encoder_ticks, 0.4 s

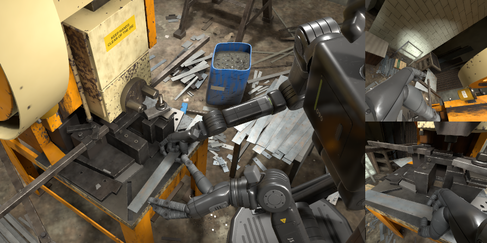R joints -6 17 -6 100 -3 -40 73, 447 -262 30, 37 40 -84, 73 -68 0, 17, tips 17 24 107, 16 74 111, 6 40 64, -10 43 56, -22 42 51. L joints 30 22 -31 139 0 -77 132, 492 69 448, 63 -77 -9, -72 -63 30, 96, tips 15 12 123, 21 -106 124, 4 -106 125, -13 -107 122, -28 -104 102. Torso joints 216. Camera 536 486 1158, -11 -63 -77, -98 19 -1
1977,2244,1978,3189,2009,1595,2875,17,17,24,107,16,74,111,6,40,64,-10,43,56,-22,42,51,2394,2294,1697,3625,2045,1170,3549,96,15,12,123,21,-106,124,4,-106,125,-13,-107,122,-28,-104,102,216

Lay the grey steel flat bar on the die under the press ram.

1966,2251,1983,3204,2016,1592,2875,2,19,43,99,19,61,105,6,40,64,-10,43,57,-21,42,51,2394,2294,1697,3626,2044,1171,3549,96,15,12,123,21,-106,124,4,-106,125,-13,-107,122,-28,-104,102,216
